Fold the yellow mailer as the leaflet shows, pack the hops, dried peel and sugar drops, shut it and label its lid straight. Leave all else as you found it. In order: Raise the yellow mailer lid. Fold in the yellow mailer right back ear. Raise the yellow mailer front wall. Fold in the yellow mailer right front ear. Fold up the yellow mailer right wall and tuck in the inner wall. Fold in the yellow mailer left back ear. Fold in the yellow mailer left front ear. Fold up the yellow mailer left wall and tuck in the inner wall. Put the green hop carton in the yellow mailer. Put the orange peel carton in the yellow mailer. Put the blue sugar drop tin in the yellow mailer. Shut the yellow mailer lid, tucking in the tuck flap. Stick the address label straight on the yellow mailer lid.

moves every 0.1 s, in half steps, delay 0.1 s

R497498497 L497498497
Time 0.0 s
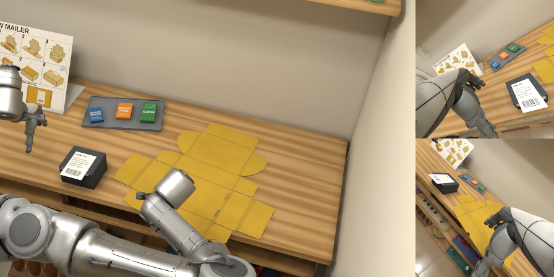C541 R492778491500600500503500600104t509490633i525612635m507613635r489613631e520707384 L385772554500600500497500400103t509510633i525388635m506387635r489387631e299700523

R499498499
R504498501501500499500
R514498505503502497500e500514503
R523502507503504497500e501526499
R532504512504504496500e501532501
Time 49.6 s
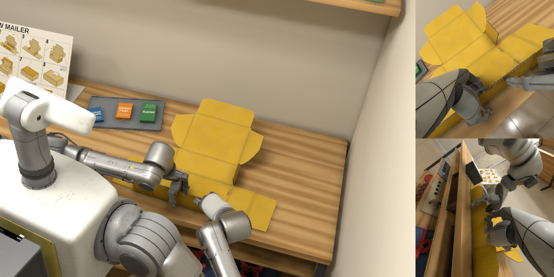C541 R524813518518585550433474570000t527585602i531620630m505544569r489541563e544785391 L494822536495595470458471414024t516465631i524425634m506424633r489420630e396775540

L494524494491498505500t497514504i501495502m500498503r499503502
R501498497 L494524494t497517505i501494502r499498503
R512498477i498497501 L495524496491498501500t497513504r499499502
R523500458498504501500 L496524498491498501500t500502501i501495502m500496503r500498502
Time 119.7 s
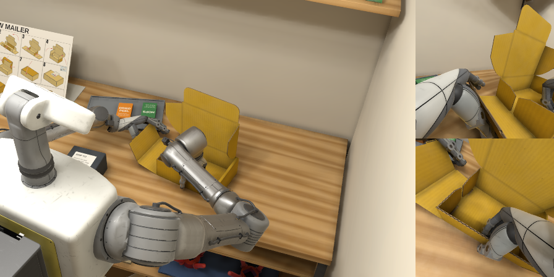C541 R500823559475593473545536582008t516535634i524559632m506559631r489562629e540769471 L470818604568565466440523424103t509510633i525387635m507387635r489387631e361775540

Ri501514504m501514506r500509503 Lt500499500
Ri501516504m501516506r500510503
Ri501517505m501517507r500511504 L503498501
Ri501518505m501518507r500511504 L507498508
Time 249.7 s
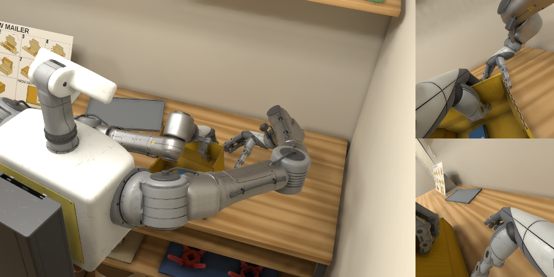C541 R538808579431566468476520595104t509490633i525613635m506613636r489613631e565736492 L518793561520598494461502408003t517459631i526443630m506435630r489439627e418775563

Lt497516501i500489503m501477505r500488502
Lt497519501i499482505m501480504r500480503
Lt495529501i499477504m500484502r500477502
Lt495530499i497470502m500487500r500479503
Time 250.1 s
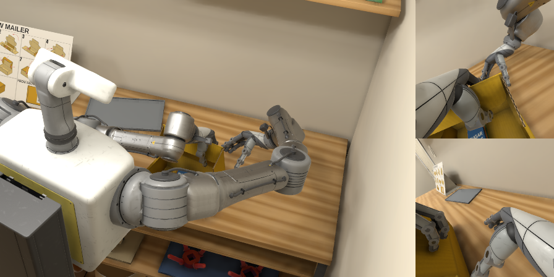C541 R538808578431566468476520595104t509490633i525613635m506613636r489613631e565736492 L518794560519598491461499408043t514478632i525427634m507409635r489421629e418775562

Lt495531497i500472501m500489500r500479502
Lt496525496i501477500m500489500r500486501
Lt497519496i501488500m500489500r500488500
Lm500491499r500489500
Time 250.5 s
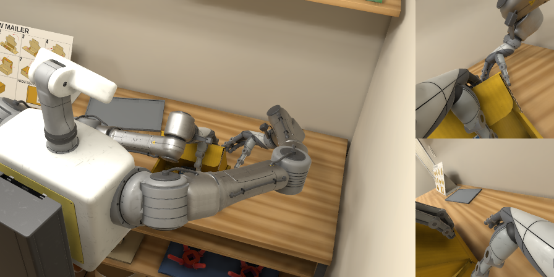C541 R538808579431566468476520595104t509490633i525613635m506613636r489613631e565736492 L518795560518598491461499408103t508515630i525394635m507394636r489397632e417775562

Lt500501501i500496500m500495500
Lt501495502
Lt501492503
Lt501494502i500499500
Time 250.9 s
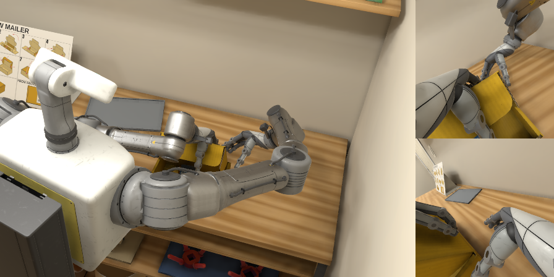C541 R538808579431566468476520595104t509490633i525613635m506613636r489613631e565736492 L518794560518598491461499408103t508517630i525388635m507387636r489387632e417775562

R496498498 Lt501492503
R491498487500496500500 L495496489502498499500t501492503e503498501
R483498475500488500500 L493494476506494498500t501492502e507502495
R478498469500484500500 L490492468508492497500e510506490
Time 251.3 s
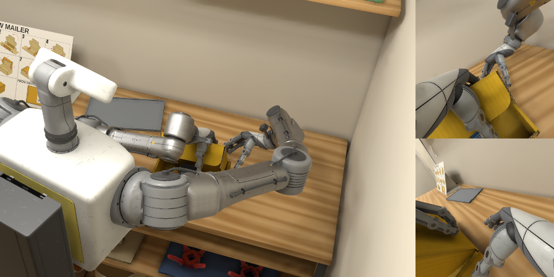C541 R537808577432566467474520594104t509490633i525613635m506613636r489613631e566736491 L517794559519598492462500407103t509510633i525388635m507387636r489387632e418775562

R478498469500484500500 L492492467508492497500t500498501i500501500m500501500r500501500e511500495
R477500470500486500500 L492494467508492497500t500502500e512498496
R477500470500484500500 L491498465509492496500t500501500i500502500m500503500r500502500e512502489
R478500469500484500500 L489502464512492496500i501499500m500502500e513508484
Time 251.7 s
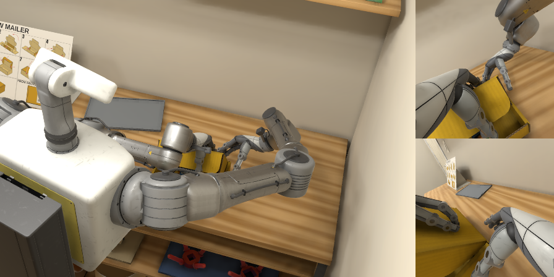C541 R533808570436566460463520591104t509490633i525613635m506613636r489613631e567736489 L516793552522598499468506405101t509507634i524392636m507388636r489388632e420776561

R477498470500486500500 L491502465512492496500i501496499
R482498478498490501500 L493502476508494497500t500501500i501496498
L495502489i500498499
Ri500499500 Li499500500
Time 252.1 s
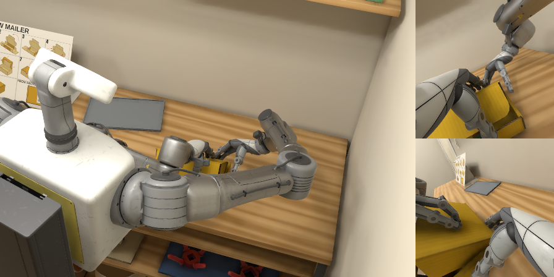C541 R530808565440565454455520587104t509490633i525613635m506613636r489613631e568736487 L515794547524597508473514405102t509508634i525390635m507389635r489389632e422778557

hold
L497498499t500499500i500503500m499500500
L498498501498500501500t500498501i500502501r500502500
Ri500504499 L499502503494498502500t500489502i500506501m500503500r500505500
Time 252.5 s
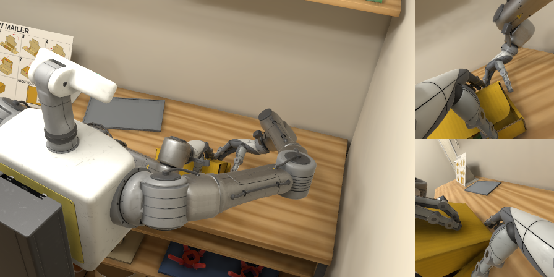C541 R530808565440565454455521587104t509490633i525609636m506613636r489613631e568736488 L515794547524597507473514405100t509507634i525392636m506390635r489389632e422778557

Ri500505498 L499504506492498503500t500479503i500510502m500507500
Ri500505498 L500502507492498503500t500480502r500502500
Ri500502499 L500502507491496501500t499493501i500503501m500502501r500502500
L499502506491496501500t497507498i500499500r499500500
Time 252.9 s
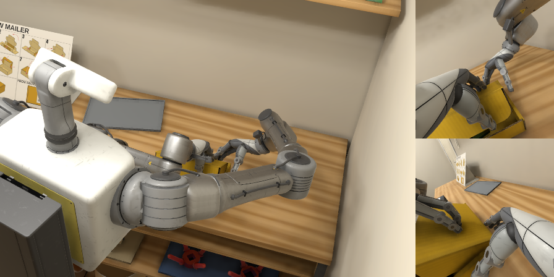C541 R530808565440565454455521587104t509490633i524610636m506613636r489613631e568736488 L515795548522598502475508404076t512490637i525399637m506395635r489394632e422778557

L498504504498498501500t497508498i500499499m500499500
L498504501504500499500t498504498i500498499
Ri501505498 L497504499508500497500t499501499
Ri501506498 L496504498509500496500t499499500i500499500m500501500r501500500
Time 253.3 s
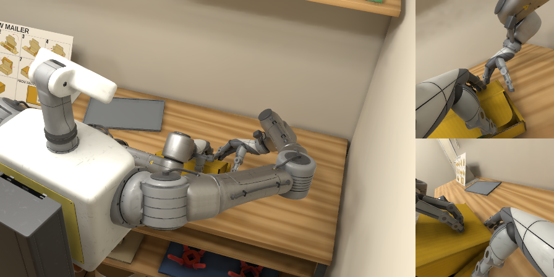C541 R530808565440565454455521587104t509490633i524608636m506613636r489613631e568736488 L516796549522598502476507403085t511498635i525398637m506395636r488394632e422779556

L496504498511500498500t499498500i500501500
Ri500504499 L497504499511500498500t499498500i500502500
L497504499511500498500t499498500
Ri500501500 L496504501509500496500t499498500m500501500
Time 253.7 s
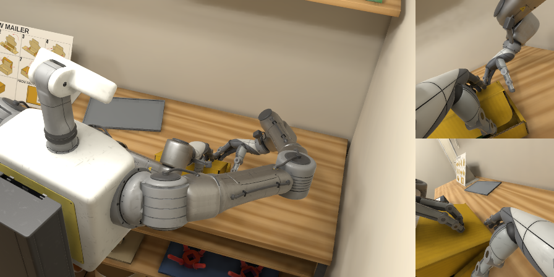C541 R530808565440565454455521587104t509490633i525612635m506613636r489613631e568736488 L515797549524597509476515404084t511497635i525398637m506395636r489394632e422779556

L496502501506500498500t499498500
Lt499498500
Lt499498500i500501500m500501500
Lt499498500
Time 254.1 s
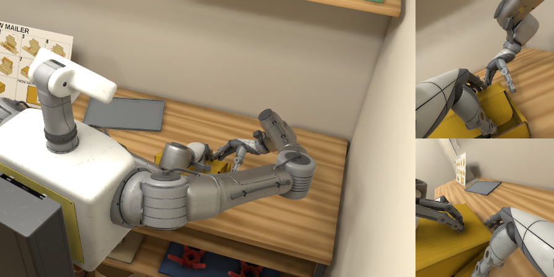C541 R530808565440565454455521587104t509490633i525611635m506613636r489613631e568736488 L515797549524596513476519405082t511496635i525399637m506396636r489394632e421779556

Lt499498500
Lt499498500m500501500
Lt499498500
Lt499498500
Lt499498500i500501500
Lt499498500
Lt499498500
Lt499498500m500501500
Lt499498500
Lt499498500
Lt499498500
Lt499498500
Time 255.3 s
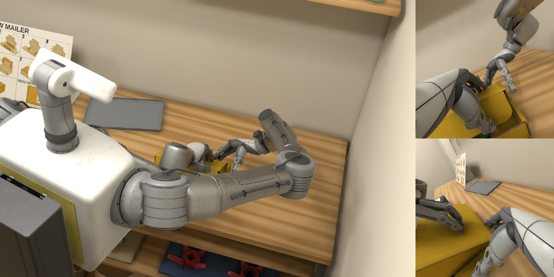C541 R530808565440565454455521587104t509490633i525611635m506613636r489613631e568736488 L515797549524596513476519405079t511495635i525401637m506398636r489394632e421779556

Lt499498500
Lt499498500
Lt499498500
Lt499499500i500501500
Lt499499500
Lt499499500m500501500
Lt499498500
Lt499498500
Lt499498500
Lt499498500
Lt499498500
Lt499498500
Lt499498500
L498504497503502498500t499498500
L494510492511504498500t499498500e495496506
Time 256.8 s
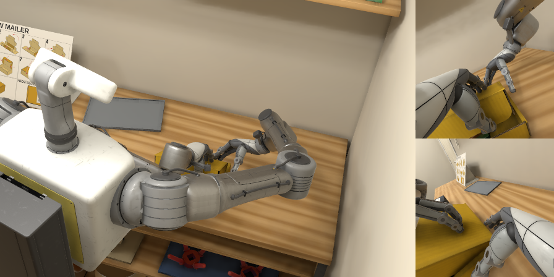C541 R530808565440565454455521587104t509490633i525611635m506613636r489613631e568736488 L515797549525596513476519405077t511494635i525401637m506399636r489394632e421779556

L491516487515504497500t499498500e495498506
L493518486514502495500t499499500m500501500
L494514487t499499500i500501500
L495504489496500501500t499499500
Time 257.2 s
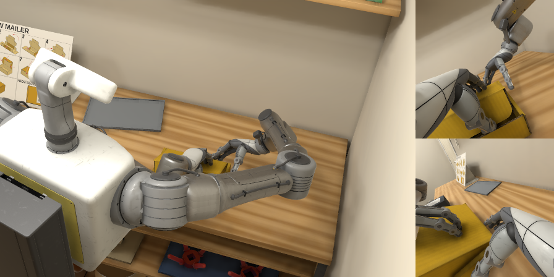C541 R530809565440565454455521587104t509490633i525611635m506613636r489613631e568736488 L514801547527594521475528407077t511493635i525401636m506398636r489394632e420779557

L496496491488500504500t499499500
L496494491483500504500t499499500
L496494491483500504500t499499500
L496496491483500504500t499499500
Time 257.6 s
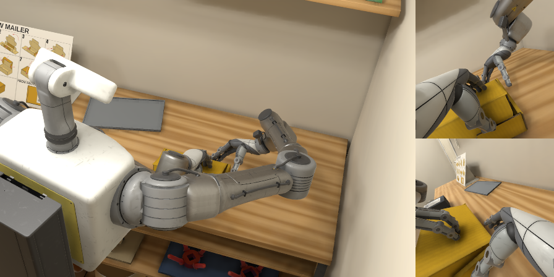C541 R530808565440565454455521587104t509490633i525611635m506613636r489613631e568736488 L514800545525596513474520405077t511493635i525402636m506397636r489394632e420781556

L496500491485500503500t499500500m500502500
L495506489485500503500t499504499i500498499m500501500r500501500
L496512491485500506500t499509499i500495499m500499500
L495516493485500506500t499510499i500494499m500499500
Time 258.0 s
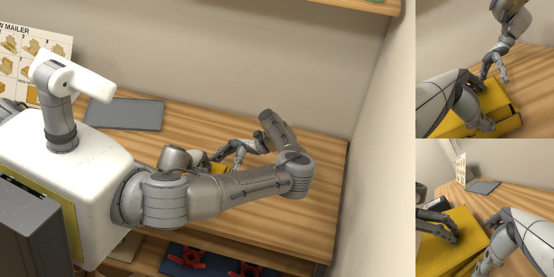C541 R530808565440565454455521587104t509490633i525611635m506613636r489613631e568736488 L513801543522597502474508404079t511494635i525401636m507396635r489394632e420782554

L497520495488500504500e492504498
L496526498491500501500e488504501
L497524499e490504500
L497516499m499503501
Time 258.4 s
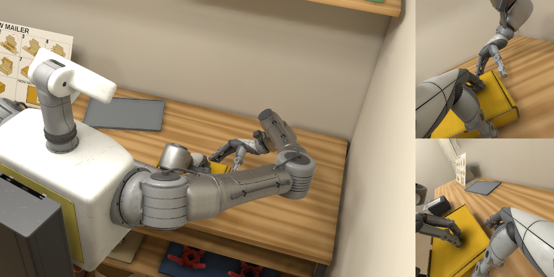C541 R530808565440565454455521587104t509490633i525611635m506613636r489613631e568736488 L513805542520598496474502404092t510503634i525396635m507393634r489395631e419783553

Lm499504501r499500500
hold
Lm499505502
Lm499505502
Lm499506502r499500500
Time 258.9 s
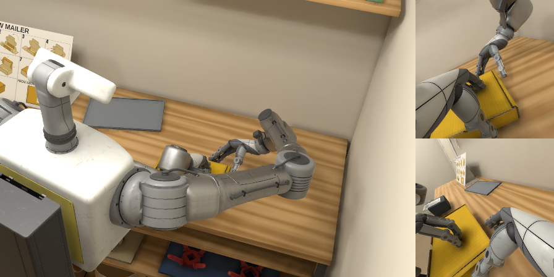C541 R530808565440565454455521587104t509490633i525611635m506613636r489613631e568736488 L513805542521598498474503404092t510503634i525396635m507393634r489395631e419783553

R508480502504502492500 L496488501497502502500m498506502
R521450502511504480500e528442481 L492446503504506502500r498500500
R536430499515506473500e538418467 L477422516512508499500m499505502r499500500
R547430494517508469500 L447436539518508497500m500501501r501500500
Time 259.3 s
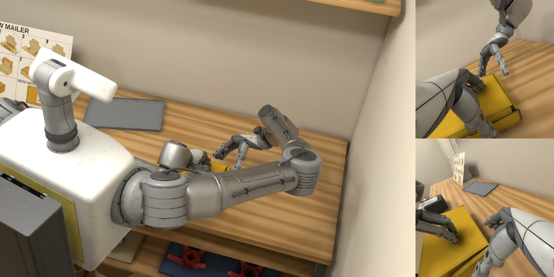C541 R534803566445572458459520589104t509490633i525611635m506613636r489613631e571730485 L513798543520598500471506404089t510503634i525396635m505398636r488395631e420782554

R555442489517508469500t501506501i500498500m500497500r500496500 L424460559519508499500t500498500i500504500m501502499r501504500e427476560
R564452487517508471500t501509501i500495500m500493500r500493500 L415478571517508500500t501497500i500505500m501502499r501506500e407472562
R570462486517508471500t502511501i500492500m500490500r500490500 L416486575517508500500t501493500i500508500m501506499r500508500e398472556
R572466482516508470500t502511500i500495499m500489500r500490500 L417490574517508500500t500501500i500509500r500509500e392472548
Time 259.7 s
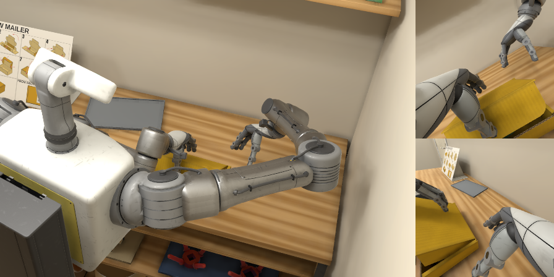C541 R547792564461587471469517593093t510497634i525604637m506608636r489608631e578714475 L497791556521597512466519408084t510501634i525400635m506401636r489400631e408776565

R572464482516506470500t502510500m500489500r500489500 L416488572519508499500i500511500m500507500r500510500e387466541
R571462483517506471500t502509500i500496499m500489500r500489500 L415488571519506499500i500511500m500508500r500511500e383462535
R551472486513506476500t502509500i500493500m500489500r500489500 L413488572517506500500i500511500m500510500r500511500e382456526
R523484491t502510500i500490500m500489500r500489500 L415488571517508500500i500511500m500511499r500511500e379452518
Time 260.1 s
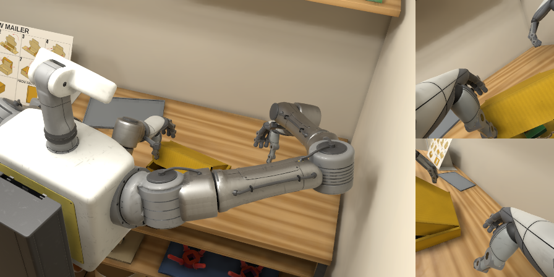C541 R564785561479596484477511597071t512509634i525599636m506594636r489594631e582704464 L480788572522595523461531413075t510503634i525413635m507410636r489412631e384770574

Rt502509500i500490500m500489500r500489500 L434492555514506500500i500511500m500511500r500511500e405460510
Rt502509500i500490500m500489500r500489500 L466496528i500505500m500506500r500505500
Rt501509500i500490499m500489499r500489500 L492498506t500501500i500504500m500505500r500504500
Rt501509500i500490499m500489499r500489500 Lt500497501m500501500
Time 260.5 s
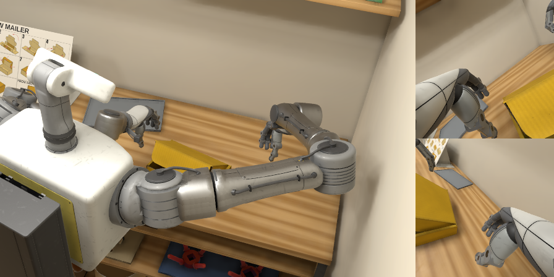C541 R565784561482597485478511597047t514520634i525586636m506580636r489581631e582702462 L469787582523593530458537417064t510503634i525424635m507421636r489423631e365762577

Rt501509500i500489500m500489500r500489500 Lt500486502i500507499m500503499
Rt502509500i500489500m500495500r500495500 Lt500498500i500501500m500502500
Rt501505500i500489500m501496500r500495500 Lt500498499i500499500m500502500
R497498499t501503500i500495500m501497500 Lt500499498 B498499501
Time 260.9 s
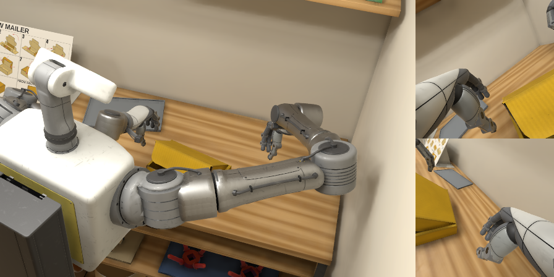C541 R566784561482597485478511597024t515531634i525573635m506569635r489570631e582702462 L470787581523593530458537417054t511496635i525428635m507424635r489425631e365762576

Rt500503500i500496500 Lt501493499 B489496505
Rt500507498i500497499m500498499 Lt502490500 B476492511
R496494491502500499500t500501500i500499500m499500500 Lt502490500 B463487518
Rt500501500i500499500m500499500 Lt502489500 B452483523
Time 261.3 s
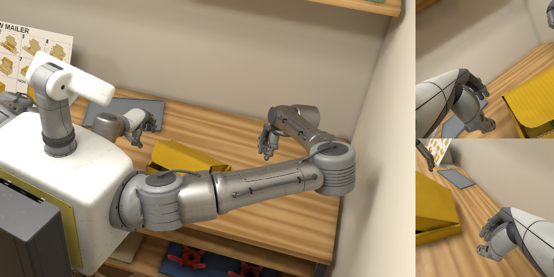C541 R562785558482597484475511596014t516536634i525567635m507566635r489567631e581702459 L465787576522593530460537416048t512490634i525425635m507425635r489425631e362762571

Rt500508498i500496499m500497499 Lt502489500 B445480526
Rt499500500i501500500m500499500 Lt501493500 B442479527
Ri500501500m500501500 Lt501494500 B443479527
Ri500502501 Lt501495500 B447481525
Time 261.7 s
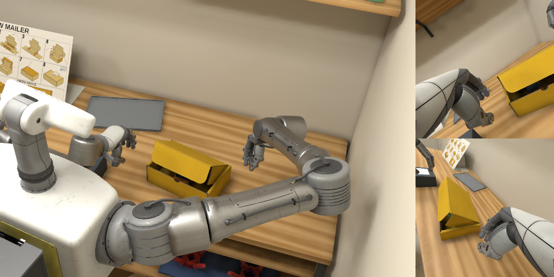C541 R549784542484597484468510594010t517539633i525565635m507565635r489567631e576702447 L451787553520593532466537414037t514478634i525425635m507425635r489425631e350762542

Lt500494499i500503499m500502499 B454484522
Lt501484497i499509498m500505499 B464487517
Lt500499500i500499500m499500500 B477492511
Lt500496500i500501500m500501500
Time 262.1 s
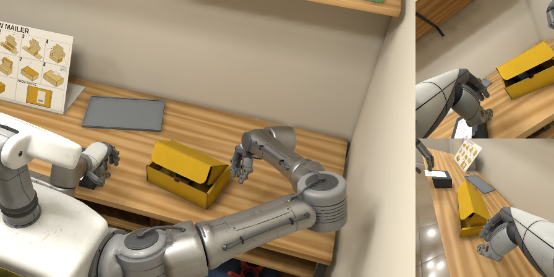C541 R540784530485597483463510592015t516535634i525567635m507567635r489567631e572703437 L442786536518592533471537412022t516468633i524431634m507428635r489425631e340762517

Lt499507502i501494502m500497501
hold
Li500497501
hold
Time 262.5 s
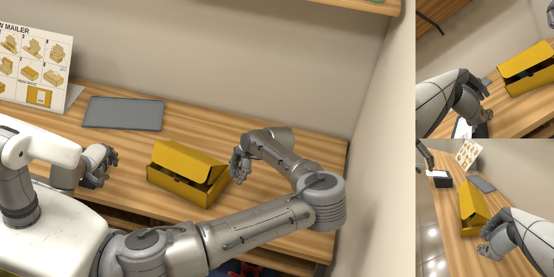C541 R540785532484597482462511592015t516535634i525567635m507567635r489567631e572703436 L442787536518593533472537411031t515472634i525425636m506425635r489425631e339762514

hold
hold
hold
hold
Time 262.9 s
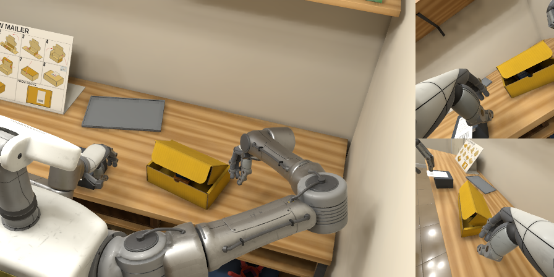C541 R540784530484597483462510592015t516535634i525567635m507567635r489567631e572702435 L441787535518593533472537412032t515473634i525425636m506425636r489425631e339762514

hold
L501498497502500499500t500499500i500501500m500501500r500501500
L516500501511502495500t500503500i500498500m500497500r500497500
L534504506521504492500t500501500i500500499m500499500r500499500
